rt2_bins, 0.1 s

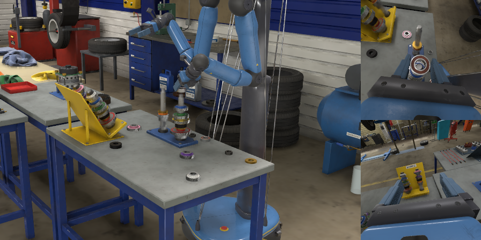R 460 -356 494, 91 28 -31, 30 -95 0, 94. L 326 106 286, 19 -72 -67, -97 -25 0, 51. Base. Camera 951 2256 815, -27 -92 -30, -96 28 1

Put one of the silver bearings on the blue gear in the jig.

0 128 128 128 128 128 128 0 128 128 126 128 128 128 144 128 128 128
